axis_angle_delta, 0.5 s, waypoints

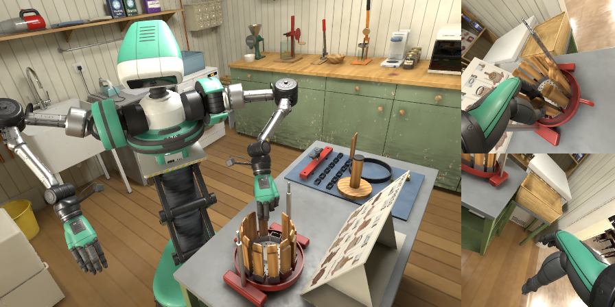R 367 -346 136, 0 -1 -100, 96 26 0, 96, tips 15 -12 123, 21 105 125, 4 106 125, -12 107 122, -28 104 102. L 480 186 146, 1 0 -100, -94 34 0, 11, tips 15 -34 125, 24 -59 126, 6 -60 125, -10 -43 56, -22 -42 51. Base. Camera 1110 -140 808, -81 30 -50, 41 91 -10

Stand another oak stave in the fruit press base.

right position: 0.0 0.0 0.0; rotation: -0.62 -0.59 -0.53 0.1; thumb: 0.0 0.0 0.0; index: 0.0 0.1 0.0; middle: 0.0 0.0 0.0; ring: 0.0 0.0 0.0; little: 0.0 0.0 0.0
left position: 0.0 0.0 0.0; rotation: 0.24 0.84 0.48 0.5; gripper: 2.5; thumb: 0.0 0.7 0.0; index: -0.1 -0.7 0.0; middle: 0.0 -0.7 0.0; ring: 0.0 0.1 0.2; little: 0.0 0.2 0.3
base: 0.0 -0.1 0.0
